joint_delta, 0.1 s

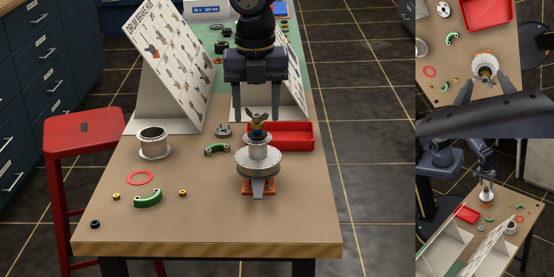R joints 35 33 84 0 63 70, 437 -268 153, 0 -1 -100, -96 27 -1, 57. Torso joints 518. Camera 682 545 573, -16 -86 -48, -97 22 -7

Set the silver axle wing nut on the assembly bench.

R501499503500496774500
